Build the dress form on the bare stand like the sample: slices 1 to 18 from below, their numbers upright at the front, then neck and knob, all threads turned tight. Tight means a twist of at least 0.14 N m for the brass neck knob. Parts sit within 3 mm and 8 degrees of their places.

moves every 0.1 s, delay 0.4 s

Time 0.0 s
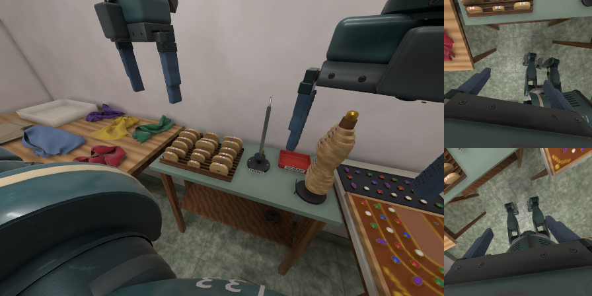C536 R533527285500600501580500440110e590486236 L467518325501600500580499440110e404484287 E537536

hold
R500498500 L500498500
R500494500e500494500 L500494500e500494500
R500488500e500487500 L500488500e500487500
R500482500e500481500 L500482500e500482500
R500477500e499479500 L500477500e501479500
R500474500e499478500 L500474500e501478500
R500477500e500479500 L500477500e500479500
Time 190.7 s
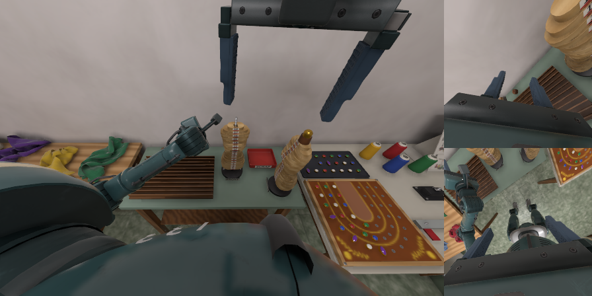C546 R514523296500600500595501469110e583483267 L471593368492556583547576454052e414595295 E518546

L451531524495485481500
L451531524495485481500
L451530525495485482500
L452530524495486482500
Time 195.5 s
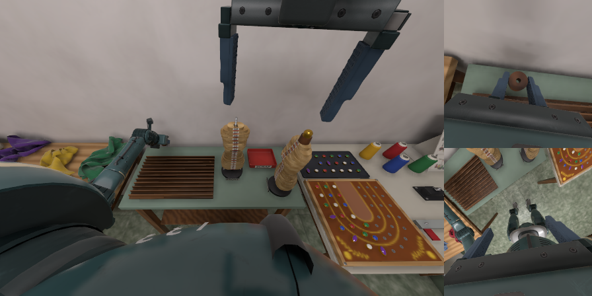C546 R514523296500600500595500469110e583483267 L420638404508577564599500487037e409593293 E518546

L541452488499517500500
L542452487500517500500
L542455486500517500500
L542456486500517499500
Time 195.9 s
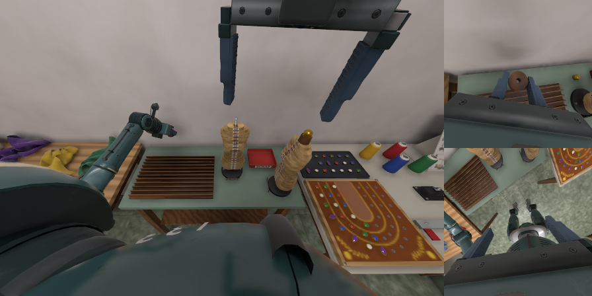C546 R514523296500600500595500469110e583483267 L437616398523576560593500464037e405589295 E518546

L544457486500517499500
L545457485500517500500
L546458485500517500500
L546460484499517500500
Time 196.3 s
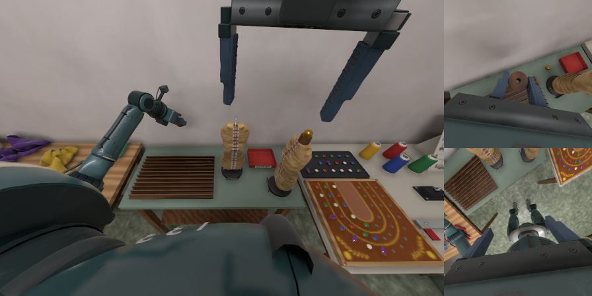C546 R514523296500600500595500469110e583483267 L455595392537577552581501441037e407584303 E518546

L549467483499517500500
L552475482500516500500
L555488481500514499500
L555499481500512499500
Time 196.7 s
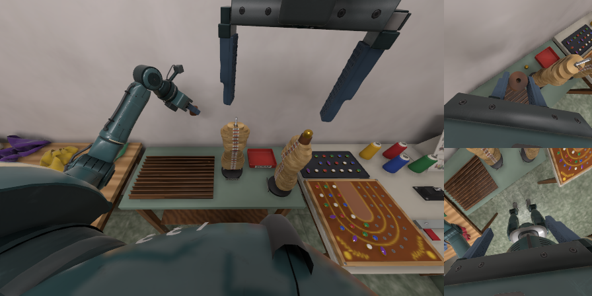C546 R514523296500600500595500469110e583483267 L472579387548577543566500425037e413579311 E518546

L548505483500510500500
L537506487501507500500
L522506492500504499500
L508506497
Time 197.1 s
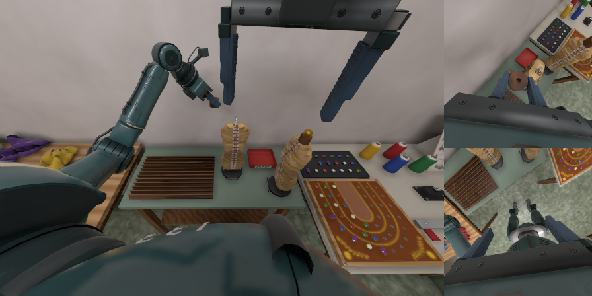C546 R514523296500600500595500469110e583483267 L498568377558577528544500410037e429575321 E518546

L501505499500501500500
hold
hold
hold
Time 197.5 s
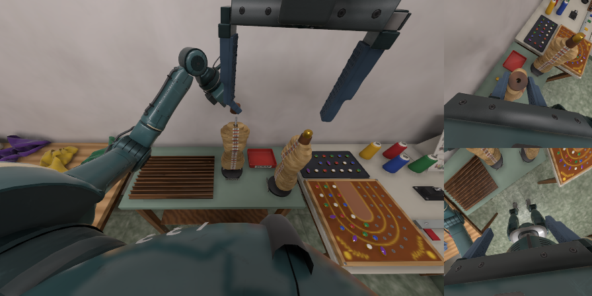C546 R514523296500600500595500469110e583483267 L512570373560577523536500407037e435575322 E518546

hold
L501506500
L502512499
L502511499
L501506499
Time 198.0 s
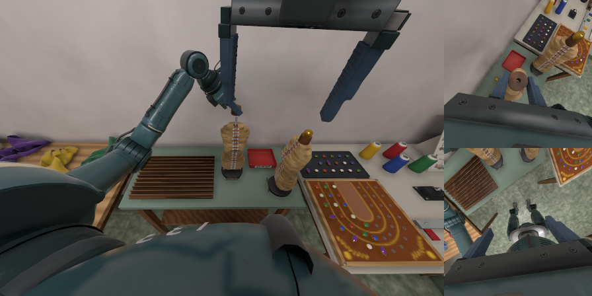C546 R514523296500600500595500469110e583483267 L512572373560577522535500406037e435576321 E518546

L500505500
L500505500
hold
L500501500
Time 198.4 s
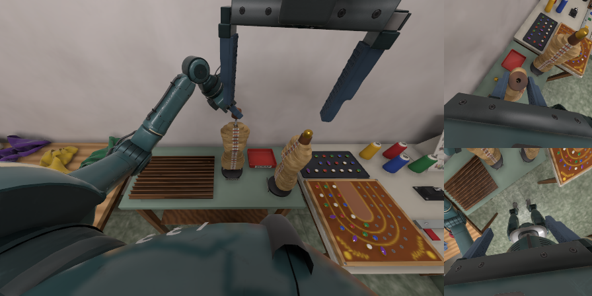C546 R514523296500600500595500469110e583483267 L513576372560577522535500406037e434578320 E518546

hold
hold
L500508500
L500515500
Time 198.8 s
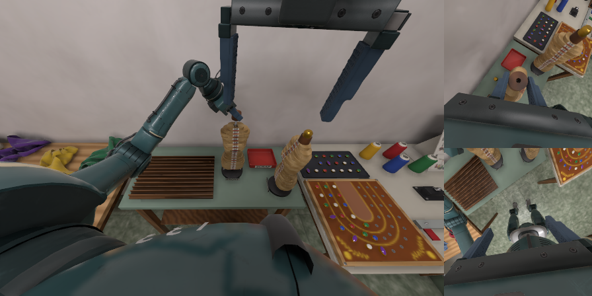C546 R514523296500600500595500469110e583483267 L513577372560577522535500406037e434579319 E518546

L500516500
L500512500
L500509500
L500505500
hold
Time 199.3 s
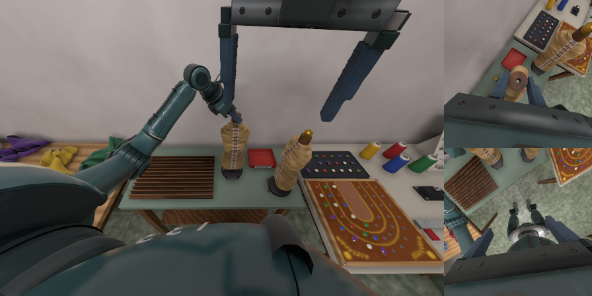C546 R514523296500600500595500469110e583483267 L513582372560577522535500406037e433581318 E518546

hold
hold
L500500500500500500516
hold
